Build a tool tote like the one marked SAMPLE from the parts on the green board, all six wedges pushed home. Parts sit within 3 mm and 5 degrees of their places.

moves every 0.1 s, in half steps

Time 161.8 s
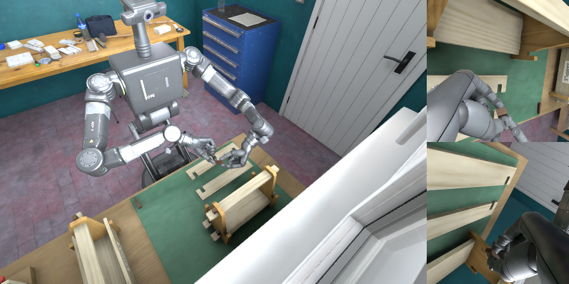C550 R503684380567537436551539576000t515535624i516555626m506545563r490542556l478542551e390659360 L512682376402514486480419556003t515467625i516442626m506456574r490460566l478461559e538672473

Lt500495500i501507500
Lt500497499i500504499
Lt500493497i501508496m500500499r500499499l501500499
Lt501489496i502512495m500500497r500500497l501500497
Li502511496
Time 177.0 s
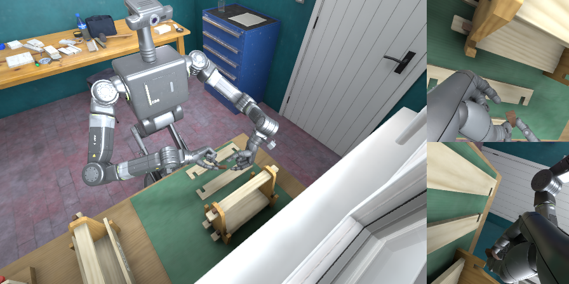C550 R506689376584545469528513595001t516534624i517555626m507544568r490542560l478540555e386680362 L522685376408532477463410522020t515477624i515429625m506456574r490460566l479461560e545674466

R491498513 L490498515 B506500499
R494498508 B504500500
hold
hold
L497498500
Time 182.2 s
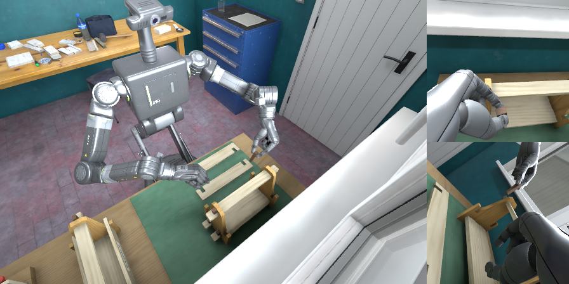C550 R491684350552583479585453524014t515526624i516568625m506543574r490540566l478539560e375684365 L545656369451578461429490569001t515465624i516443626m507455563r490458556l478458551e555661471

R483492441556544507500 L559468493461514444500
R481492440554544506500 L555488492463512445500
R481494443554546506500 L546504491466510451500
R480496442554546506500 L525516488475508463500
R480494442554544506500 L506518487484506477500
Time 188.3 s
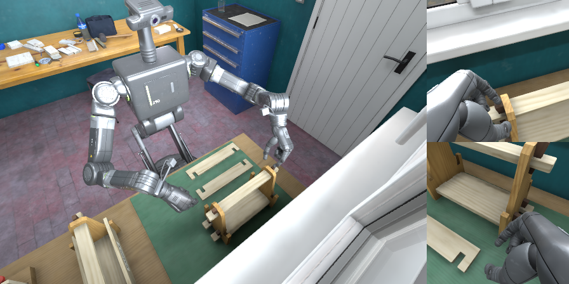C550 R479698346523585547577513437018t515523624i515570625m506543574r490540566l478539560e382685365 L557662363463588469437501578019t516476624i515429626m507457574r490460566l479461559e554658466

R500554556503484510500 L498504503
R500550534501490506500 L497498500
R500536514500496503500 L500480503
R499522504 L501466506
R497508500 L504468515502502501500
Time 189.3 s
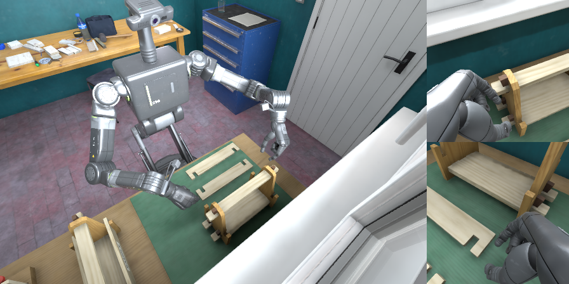C550 R479709352517585549580517442018t515523624i515570625m506543574r490540566l478539560e381689369 L557669378457588478446494584019t516476624i515429626m507457574r490460566l479461559e556660477

L489586578508520506500
L488586577508520506500
L488586577508520506500
L489586575507520507500
L491584569508518506500
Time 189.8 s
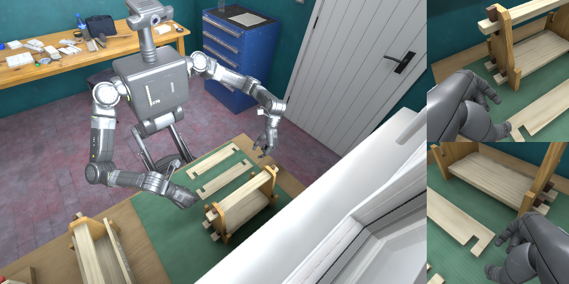C550 R479708352517585549580517442018t515523624i515570625m506543574r490540566l478539560e382689369 L554690396451587491461487591019t516476624i515429626m507457574r490460566l479461559e554666497

L490580559507516505500
L493570541505510503500
L496558524503506502500
L498540510
L498522503
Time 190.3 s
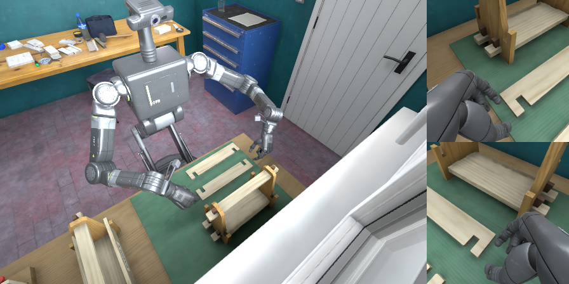C550 R479708352517585549580517442018t515523624i515570625m506543574r490540566l478539560e382689369 L553708406448585499469482593019t516476624i515429626m507457574r490460566l479461559e551670505

L497508500
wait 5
L498498499
hold
hold
hold
R500506500 L497504500
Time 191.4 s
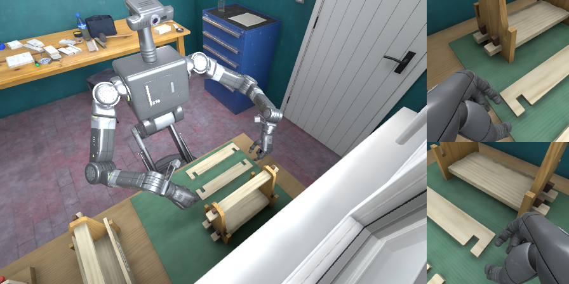C550 R479708352517585549580517442018t515523624i515570625m506543574r490540566l478539560e382689369 L553708406448585499469482593019t516476624i515429626m507457574r490460566l479461559e551670504

R502516501 L496514499
R503524502 L495524497500502500500
R505526503 L493526495
R505518506 L491518496
R504508508 L491508496
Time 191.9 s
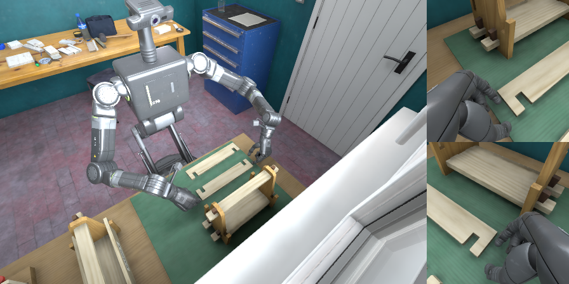C550 R480714353517585549580518442018t515523624i515570625m506543574r490540566l478539560e382691370 L552714405448585499470482594019t516476624i515429626m507457574r490460566l479461559e550673503

R504500505 L491500496
R502498504 L492498497
R502498504 L494498498
R502496504500500497500 L494496498498500499500
R498490506497500493500 L492490501492500497500
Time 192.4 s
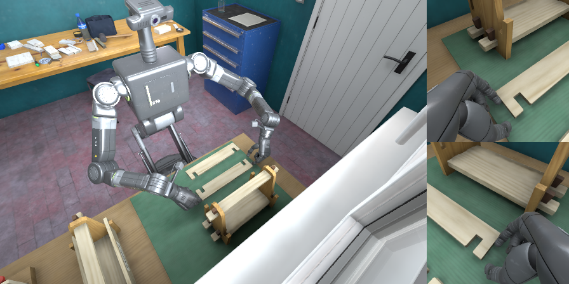C550 R481714353517586549580517442018t515523624i515569625m506543574r490540566l478539560e383691371 L551714404448585499470483594018t516476624i515430625m507457574r490460566l479461559e550673503

R493482510494500488500 L488482506485500497500
R489476516490500483500 L485476514481500496500
R485474521487500481500 L482474519477500494500
R483478525485498480500i501502500 L479476522477500491500i501499500
R482482526487498481500i501502501e460516533 L478480524477502494500
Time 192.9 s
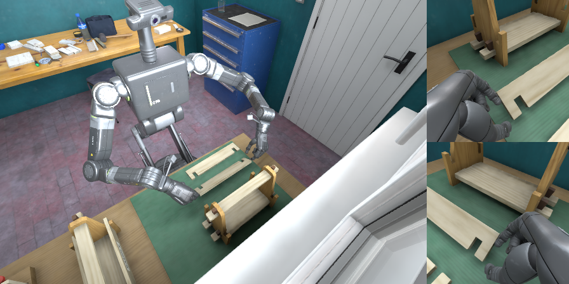C550 R479710356527587542581503441018t515523624i514569625m506543574r490540566l478539560e374693375 L549710407452587487469497595018t516476624i515431625m507457574r490460566l479461559e548671514

R480484528488500479500e457516536 L477482526477502494500i501498500
R482486529489500480500e459512534 L478486524479502495500
R486490524492498484500 L479488519483500496500
R490492518494498488500i501503500 L484492513488500496500i501496501
R495496511
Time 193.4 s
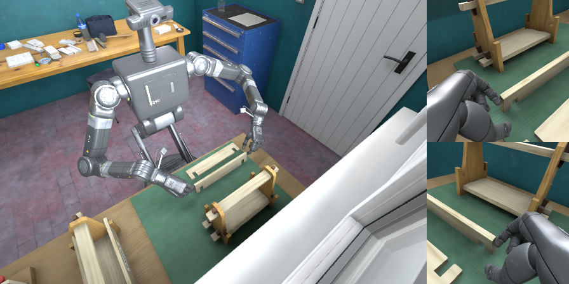C550 R475707362541586532580484442018t515523624i515569625m506543574r490540566l478539560e365696382 L545707413457586471469516594017t516476624i515432625m507457574r490460566l479461559e546666526

L493498500497502500500
Ri501504501
Li500496501
hold
R502502504i501504501 L494502498
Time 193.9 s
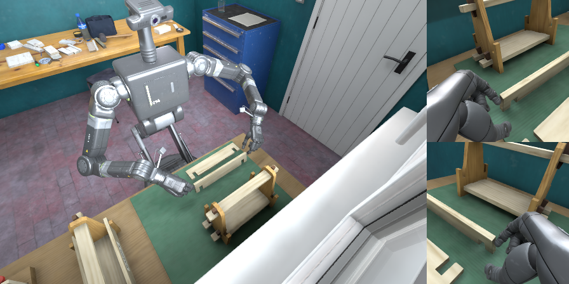C550 R475707362541585532579483442018t515523624i515570625m506543574r490540566l478539560e364696383 L544707413457586471469517594018t516476624i515430625m507457574r490460566l479461559e546666527

R503506502 L495506497i501496500
R506504499 L497504493
R508502496 L500502490
R509500494 L501500488
R509500494500498500500 L501500488i501497501
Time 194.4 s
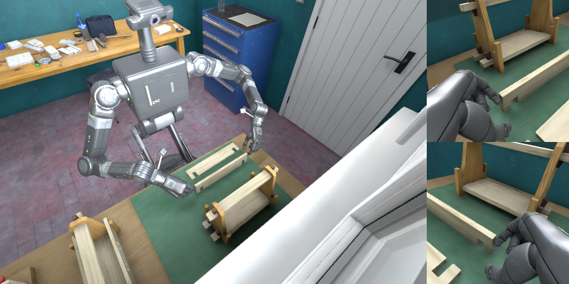C550 R475708361542585532579483442018t515523624i515570625m506543574r490540566l478539560e365696383 L545707412457585470469517594019t516476624i515429625m507456574r490460566l479461559e545667525

hold
R503500502 L496498495
R500500503 L498498499i501497501
R496500499501500498500 L502498501499500502500
R493500493505502496500i500503500 L509500501498496510500
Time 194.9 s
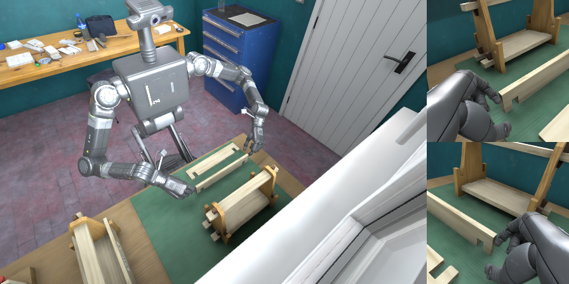C550 R476708360542585532579483442019t515523624i516571626m506543574r490540566l478539560e365696382 L546707411457585470469517594019t516476624i515428626m507456574r490460566l479461559e545668525

R492498490512506494500 L514500498497488522500i501499501
R497500483524514490500i499499500 L516500492496480537500i500502500e493514495
R503500482535520485500i499498500 L513500485494476547500i499503499e490520493
R505502482540524482500i500497500 L511500481494474550500e487526491
R506500485540524482500 L507500480495474545500
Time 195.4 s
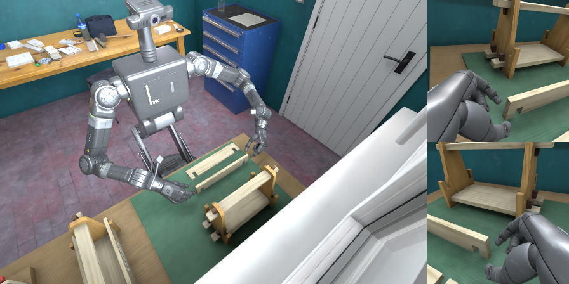C550 R476707357555571543569490429019t515523624i515572626m506543574r490540566l478539560e365698386 L549707409438566458449507586019t516476624i515430625m507456574r490460566l479461559e543672524

R508500489535522485500 L494500481498482530500
R513500495528518488500 L482500480498492516500
R519500504517512493500 L478498482
R521500512508506496500 L480498486
R520498514 L489498492
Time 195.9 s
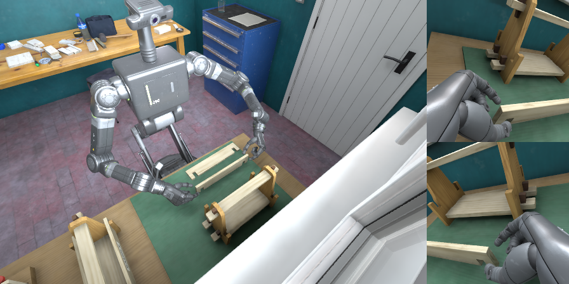C550 R480707356567556549559500419019t515523624i515571626m506543574r490540566l478539560e369702392 L546707404432556452442500582018t516476624i515430625m507456574r490460566l479461559e542675522

R515500510
R507498505 L498498499500498500500
hold
hold
hold
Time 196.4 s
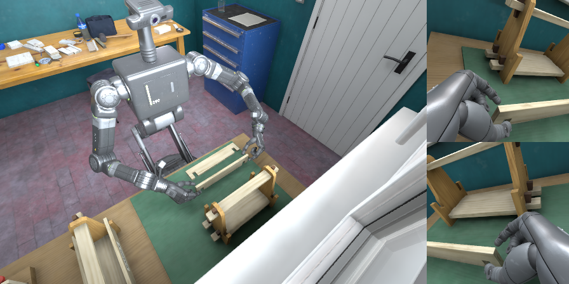C550 R483707358567556548558500419019t515523624i515571626m506543574r490540566l478539560e370703393 L545707404433556451441500581018t516476624i515430625m507456574r490460566l479461559e542675522

hold
hold
R500500497 L501500498
hold
hold
R500500500 L498500499
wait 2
Rt500504500i500494499 Lt500496500i500504500
hold
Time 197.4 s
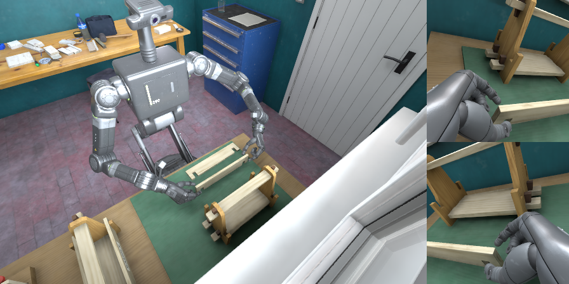C550 R483707358567556548558500419017t515524624i515569626m506543574r490540566l478539560e370703392 L545707403433556451441500581017t516476624i515430625m507456574r490460566l479461559e542676521

Rt500504500i500495500 Lt500496500i500504500
Rt500504500i500496500 Lt499496500i500504500
Ri500496500 Lt499496500i500504500
Rt500504500i500495500 Lt499496500i500504500
Rt500504500i500496500 Lt500496500i500505500
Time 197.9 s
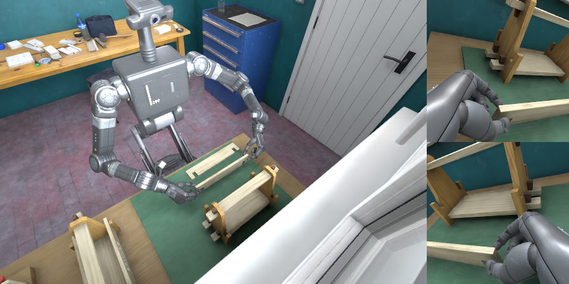C550 R483707358567556548558500419008t515530624i516562625m506543574r490540566l478539560e370703392 L545707403433556451441500581008t515469624i515437625m507456574r490460566l479461559e542676521

Rt500504500i500496500 Lt500496500i500505500
Rt500504500i501495500 Lt500496500i500505500
Rt500504500 Lt500496500i501505500
Rt500501500i500499500 Lt500499500i500502500
Rt500505498i500495498m500500499r500500499l501500499 Lt501495498i501505498m500500499r500500499l500500499
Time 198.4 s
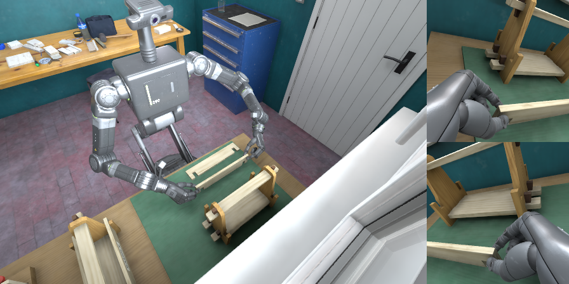C550 R483707358567556548558500419002t515533625i516558626m506543574r490540566l478539560e370703392 L545707403433556451441500581002t515466625i516441626m507456574r490460566l479461559e542675521

Rt500509497i501491496m500500497r500500497l501500497 Lt501491496i501509496m500500497r500500497l500500497
Rt501509497i502491496 Lt501490497
Rt501510497i502491497m500500497r500500497l501500497 Lt501490497i502509497m500500497r500500497
Rm500500497r500500497l501500497 Lm500500497r500500497l501499498
R498496499m500500497 L500496500m500500497l501499498
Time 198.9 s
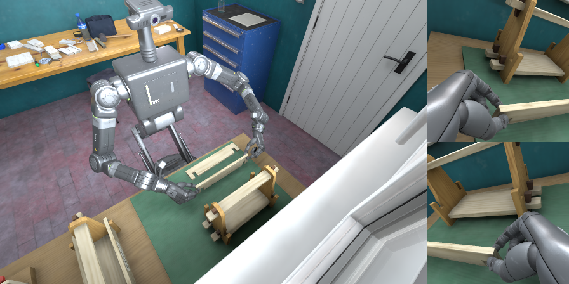C550 R483707358567556548558500419001t515534624i517557625m506543569r490540561l479539555e370703393 L545707403433556451441500581000t515465624i517442625m507456570r490460562l479460556e542676521

R498492499m500500497r500500497l500500498 L500492500m500500497r500500497l501499498
R498482496m500500497r500501497l500500498 L500482497m500500497r500500497l500500498
R497470490 L499468492
R497452480m500500497r500501498l500501498 L497450483m500500497r500499498l500500498
R497436469 L498434472
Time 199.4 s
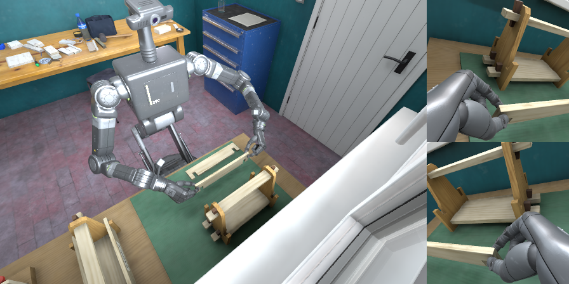C550 R483700356567556548558500419001t516534624i517557625m506544565r490541558l479540552e371702390 L545700401433556451441500581001t515465624i517442625m507456565r490460558l479460553e544673521

R499424460500498500500 L496424463
R498418454m500501498r500501499l500501499 L495418458m500499498r500499499l500499499
R496416453 L495414455
R495414452 L493412454
R497414452m500501499r499501499l500501499 L496412453r499499499l500499499
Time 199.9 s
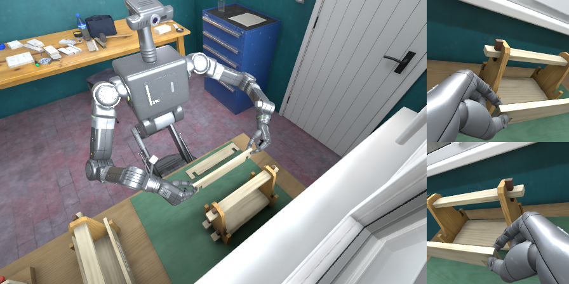C550 R482679344567556549559500419001t516534624i517557625m506545563r490541557l478541551e376694375 L544678390433556452442500581001t515465624i517442625m507455563r490459557l478459552e550669511

R502414452 L501414454500498500500
R509416453500498500500 L511416454
R519420452 L518420454
R527424451 L526424452
R533426450 L533426450
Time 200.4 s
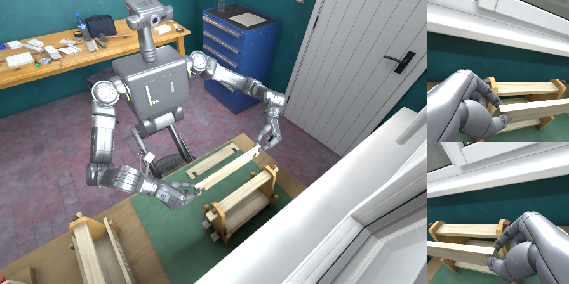C550 R486660332566556550560500420002t516534624i517557625m506545562r490542556l478542551e386682362 L548660378433556451441500581001t515465624i517442625m507455563r490458556l478458551e555666493

R538434446 L538434446
R542448444 L542448444
R546466437 L546466437
R551482431 L551480431
R553498428 L553496428
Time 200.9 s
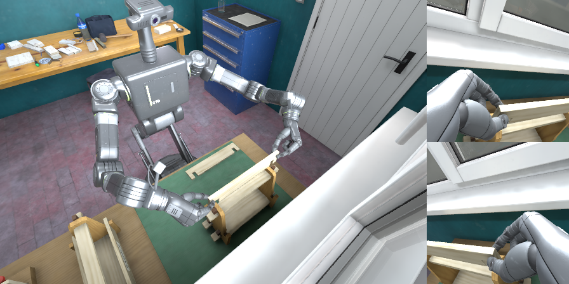C550 R499649314566556550560501420002t516534624i517557625m506545562r490542556l478542551e402668353 L561649360433556451441500581001t515465624i517442625m507455563r490458556l478458551e556659472

R552512429498502499500 L552510429
R544530441 L543530439
R536548452t502510497r500501500 L533548453
R525568468 L522568469
R513580482 L513580482
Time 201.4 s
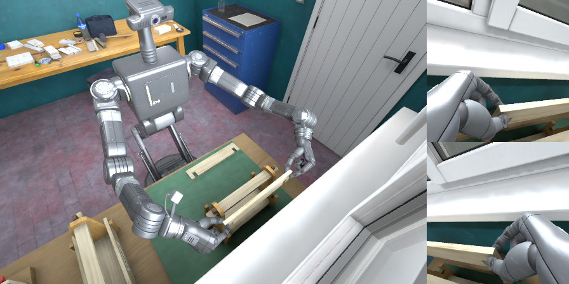C550 R509661301566556550560500420002t516535624i517557625m506545562r490543556l478542551e414660353 L571661347433556451441500581001t515465624i517442625m507455563r490458556l478458551e551656456

R503586495 L503584495
R498580503 L496580502t502490497r500499499
R494570508 L493570507e491530509
R492554511 L491554509
R493538510 L493538510
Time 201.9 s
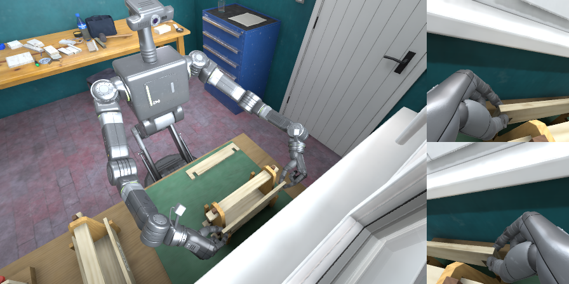C550 R509678301567556549559500420002t516535624i517557625m506545562r490543556l478542551e414669357 L570678347433556451441500581001t516465624i517442625m507455563r490457556l478458551e548664457

R494524508 L494522505
R497512505 L495510504
hold
hold
hold
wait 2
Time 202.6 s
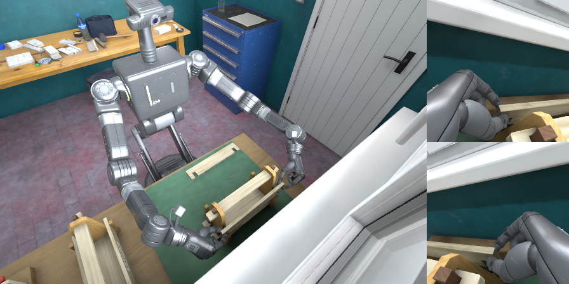C550 R508682302567556549559500419002t516535624i517557625m506545562r490543556l478542551e413671358 L570682348433556451441500581001t516465624i517442625m507455563r490457556l478458551e547666458

R499494504 L496496502
hold
L496496502
hold
hold
R498502503 L496500502
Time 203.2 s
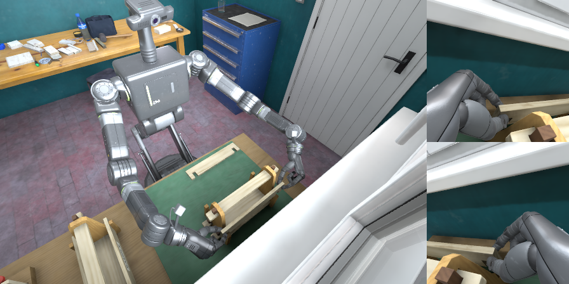C550 R508682302567556549559500419002t516535624i517557625m506545562r490543556l478542551e413671358 L570681348433556451441500581001t516465624i517442625m507455563r490457556l478458551e548666458

R497506505 L496506502
R495512507502500501500 L495514504
R495518507 L494520505
R497524505 L495524504502500501500
R499526504 L496526502
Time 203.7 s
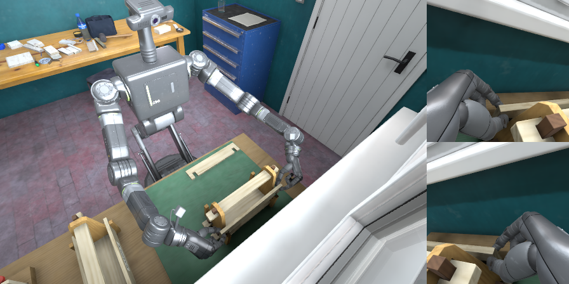C550 R508687303566556549559501419002t516535624i517557625m506545562r490543556l478542551e412673359 L569686349433556451441499581001t516465624i517442625m507455563r490457556l478458551e547668459

R500526503 L497526500
R498524503 L497524500
R498522503 L497522500
R498522503t503509497 L496522502
R499524502 L496524502
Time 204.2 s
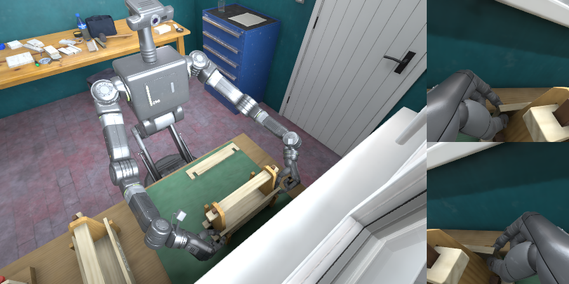C550 R508693303567556550559501419001t516535624i517557625m506545562r490543556l478542551e413675360 L569693349433556451441499581001t516465624i517442625m507455563r490457556l478458551e545670458

R499526502 L497526500
R500522503 L497522500
R500514503 L497514500
R499506504
L497500500
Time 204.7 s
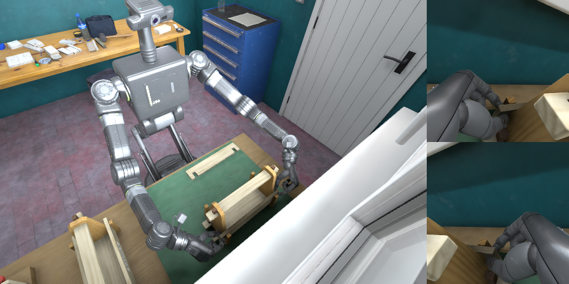C550 R508698303567556549559501419001t517535624i517557625m506545562r490543556l478542551e414676361 L569698349433556451441499581001t516465624i517442625m507455563r490457556l478458551e544671457

hold
R499500502
Rt501507499i500493498 Lt502493498i500507498
Rt500502499i500498499 Lt501498499i500502499
Rt500499500i500501500 Lt500501500i500499500
Ri500501500 Lt500501500
Rt500498500i500502500 Lt500502500i500498500
Rt500498500i500502500 Lt500502500i500498500
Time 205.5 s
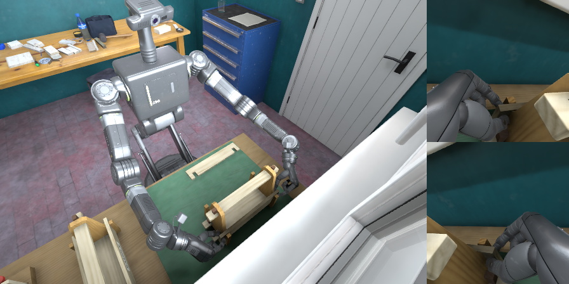C550 R508698303566556550559501420004t517533624i516559625m506545562r490543556l478542551e414676361 L569698349433556452441499581004t516467624i516441625m507455563r490457556l478458551e543671457

Rt500494500i500507500m500500502r500499501l500499501 Lt500506500i500494500m500500502r500501501l500501501
Rt499491500i499510500m500497504r500500503 Lt499509500i499490500m500499504r500501502l501503503
Rt499493500i499509500m500499505r500499504l501498505 Lm500500505r500500505l501503504
Rt499496500m500498508r500500505l501499503 Lm499500506r500501504l501501505
Rm500500506r500498506l501499506 Lm499501505r500501507l500500504
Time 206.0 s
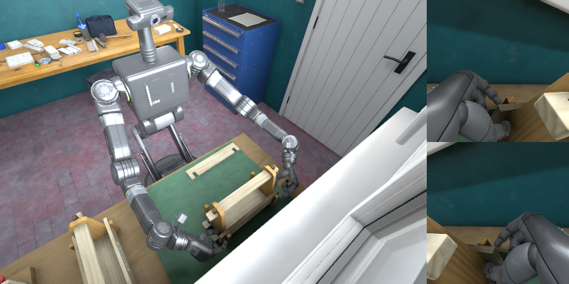C550 R508698303566556550559501420017t516524624i516570625m506543568r490542560l478540554e414676361 L569698349433556451441499581018t515476624i515430625m507455568r490458560l479461555e543672457

Rm500500506r500500503 Lm500500502l500500502
Rm500500502r500500502l501499504 Lm500500502r500501504l500500502
Rm500501502r500500502l500500502 Lm500500502r500500502
Rl500500501 Ll500500502
R496494499 L499494504m500500502r500500501
R491490496r500499501 L504490508l501500501
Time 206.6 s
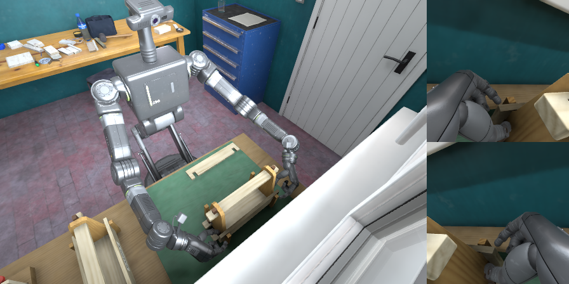C550 R508698303566556550559501420018t516524624i516570625m507544574r490541565l478539559e414676361 L569698349433556451441499581019t515476624i515430625m506456573r490459566l478461559e544672457

R479480488 L517482517m500501501
R468472483 L529472525m500501501
R465470490499500502500t499500500 L524472536
R464474509498500506500 L505480545504502498500
R465480544498498510500 L480494567510502497500e521516578
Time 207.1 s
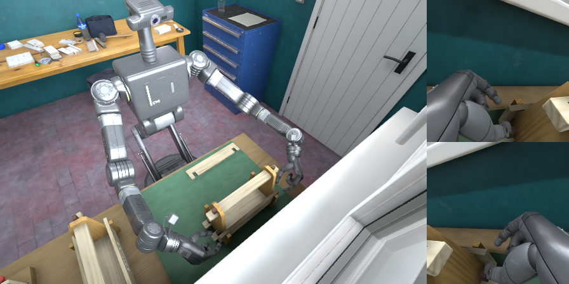C550 R502693301566557549559501419018t515524624i516570625m507544574r490540566l478539559e408676359 L574693355433556452441499580018t515476624i515430625m506457574r490460566l479461559e547671463

R462482571496498517500 L460500584513502495500
R461484594495496521500 L446506601516502492500
R458480602495496521500 L441504608517502493500
R455482605495496521500 L440508610517502493500
R455482605494494523500 L441508608517504493500
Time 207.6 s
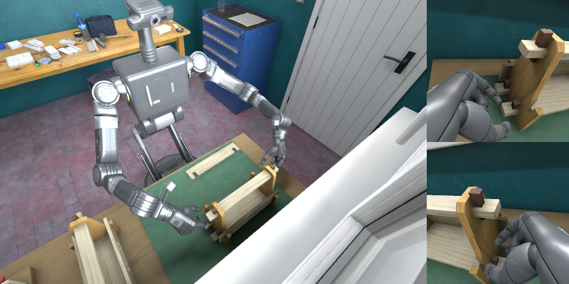C550 R490689324554570547560508420018t515524624i516570625m507544574r490540566l478539559e391685364 L562695382437567462441491580018t515476624i515430625m506457574r490460566l479461559e551673493

R455488605494494523500e448502505 L441506608517504493500
R455496605496496524500 L440506610519502494500
R454508604496496524500 L440508610519502494500
R455516603496494524500 L442508611517504493500e499418599
R456524604494494523500 L442506611519504491500
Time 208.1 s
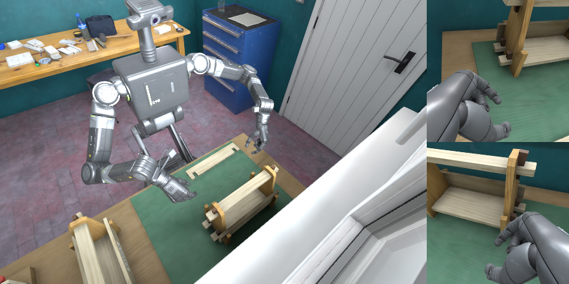C550 R478689351536582545560516422018t515524624i516570625m507544574r490540566l478539559e379686366 L547698411441577474442482579018t515476624i515430625m506457574r490460566l479461559e551659521

R456530604494496523500 L441506608520502492500
R456532601495496521500 L445512599517502493500
R457532597497496522500 L451518588513504495500
R462534588495496521500 L464528562511504495500
R470538574497496518500 L479534537508502499500
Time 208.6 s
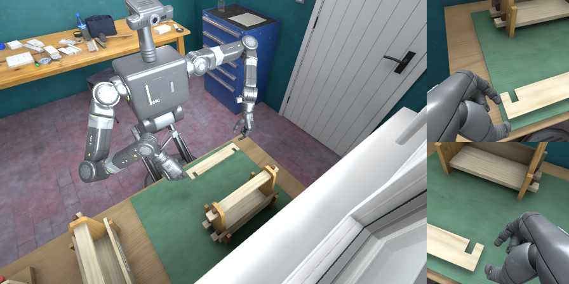C550 R467698377519589541559523422018t515524624i516570625m507544574r490540566l478539559e375690371 L534703435446583486442476578018t515476624i515430625m506457574r490460566l479461559e550629535

R480540549499496512500 L491532516
R488540528500498507500 L498522503
R495532511 L498512499
R496522502
hold
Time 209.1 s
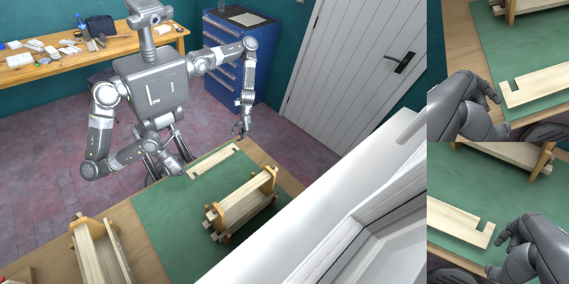C550 R464707385513591540558526423018t515524624i516570625m507544574r490540566l478539559e372693375 L533708438446583488442474577018t515476624i515430625m506457574r490460566l479461559e550630534

hold
R500500497
hold
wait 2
R500500497 L501498496
R499500494 L501500496
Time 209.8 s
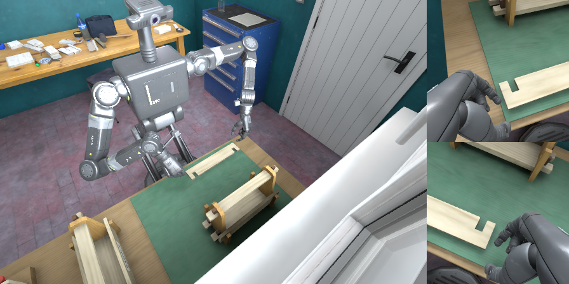C550 R463708384512591540558526423018t515524624i516570625m507544574r490540566l478539559e372693375 L533708437446583488442474577018t515476624i515430625m506457574r490460566l479461559e550631535

hold
hold
hold
R498504499505502493500 L500506497501498498500
R497510498509504487500 L498514496
R495520497513506482500 L493522495
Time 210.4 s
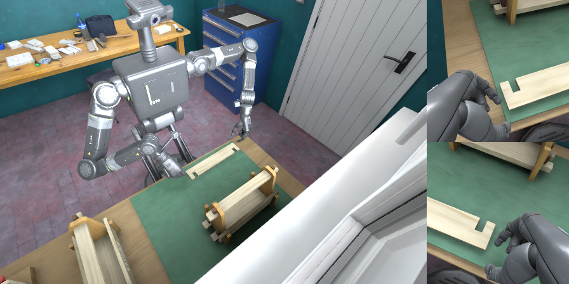C550 R463709384517589543558526423018t515524624i516570625m507544574r490540566l478539559e369693377 L534710437447584488442474577018t515476624i515430625m506457574r490460566l479461559e550633534

R497524498514506480500 L490526493
R502524501509504487500 L490518493
R505518503 L493508493
R507512505
R505506503
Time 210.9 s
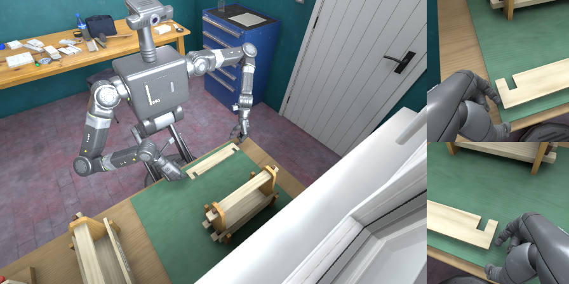C550 R464714385526584548559526423018t515524624i516570625m507544574r490540566l478539559e362694382 L532714436447584488442474577018t515476624i515430625m506457574r490460566l479461559e550639534

R504500501 L498498496
R504498501 L495498497
R503498502 L493498495
R503498502503500500500 L495498494
R506492499506500502500 L499492492503500502500
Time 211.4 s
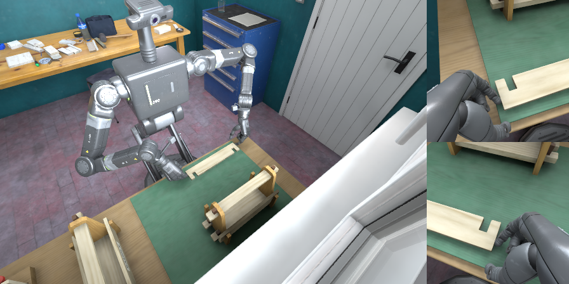C550 R465714386526584548558526423019t515524624i515570625m507544574r490540566l478539559e364695382 L531714435447584488441474577018t515476624i515430625m506457574r490460566l479461559e550640534

R508484496508500506500 L500484490508500506500
R510476490511500508500 L502476487512500511500
R512474486515500510500 L507474483514500512500
R516474484516498511500 L509474480515502513500
R517476483516498511500 L511476478515502513500
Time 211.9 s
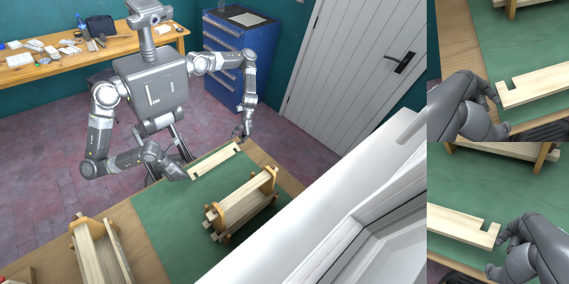C550 R467709383520581556555538426019t515524624i515571625m507544574r490540566l478539559e372694377 L533709433441581496443462573019t515476624i515429625m506457574r490460566l479461559e550647531

R517478480518498510500 L510478475515500513500
R517480480518500510500 L510480475514500512500
R517480480515500510500 L511480474514502512500i501502501
R518482478515500510500i501499500 L513482475514502512500
R515488482511498508500 L511488478510502510500
